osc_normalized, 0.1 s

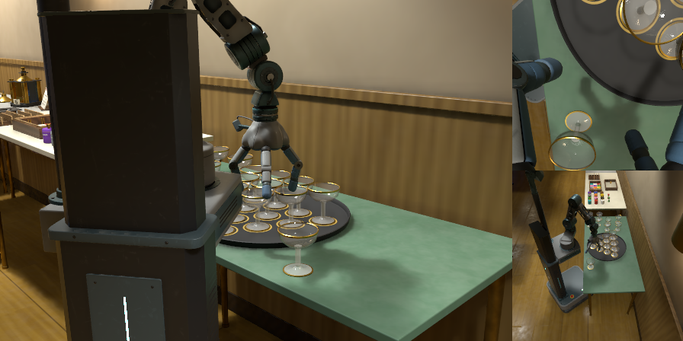R 302 -129 860, 0 0 -100, 19 -98 0, 105, tips 0 -62 157, 126 0 136, 0 62 158, -126 0 136. Base. Camera -918 -350 1227, 95 19 -26, 19 -98 -2

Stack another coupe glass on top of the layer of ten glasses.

[-0.068, -0.067, -0.007, -0.003, 0.005, 0.106, -0.31, 0.000, 0.000, 0.000, 0.000, 0.000, 0.000, 0.000, 0.000, 0.000, 0.000, 0.000, 0.000, 0.000, 0.000, 0.000]
